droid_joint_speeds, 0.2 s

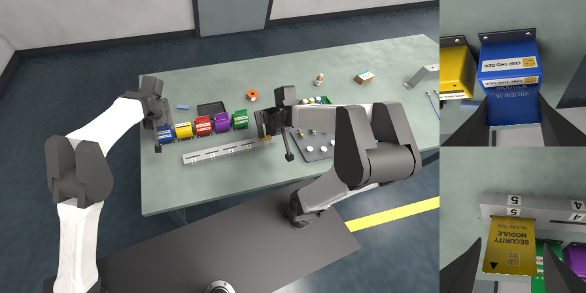R joints -13 -3 137 12 86 -6, 377 -365 869, 56 -6 -83, 10 99 0, 70. L joints 31 51 58 40 103 21, 559 27 876, 55 -6 -83, 12 99 0, 53. Camera 19 -24 1493, 50 -19 -84, -35 -94 0

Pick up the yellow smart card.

[0.00, 0.02, 0.01, -0.05, 0.00, 0.01, 0.21, 0.00, 0.00, 0.01, -0.01, 0.00, 0.00, 0.33]
